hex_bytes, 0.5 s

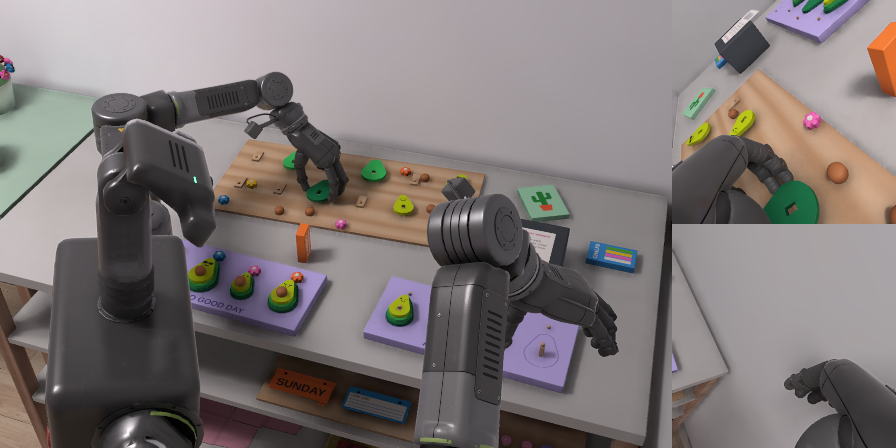R 214 706 644, 0 100 0, 98 0 21, 96, tips 15 -12 123, 21 106 124, 4 106 125, -13 107 122, -28 104 102. L -70 1008 1348, 0 100 0, -88 0 47, 47, tips 15 -17 124, 24 -79 125, 6 -78 125, -9 -40 58, -21 -40 53. Base. Camera 1034, -2 63 77, 100 3 0

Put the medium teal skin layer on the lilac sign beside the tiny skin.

7FE7FC7FE80080080000080080080080080080080080080080080080080080080088E6A44508048007E3AA78008008008008008008008008007FB7F17F37FA7F07F3800800800
